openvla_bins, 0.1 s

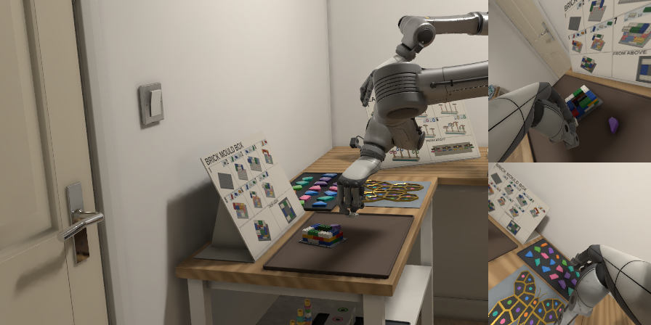R 441 -191 2015, 7 98 19, -97 2 24, 104, tips 9 -10 133, 25 112 135, 7 113 135, -11 113 131. L 272 129 1644, 1 98 21, 71 -15 69, 1, tips 18 -38 123, 19 -63 123, 7 -47 72, -11 -45 63. Camera 528, -6 -98 -19

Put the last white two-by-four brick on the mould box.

128 128 128 128 128 128 255 128 128 128 128 128 128 128 128 128 128 128 128 120 133 124 128 123 129 0 128 128 128 128 128 128 128 128 128 128 128 128
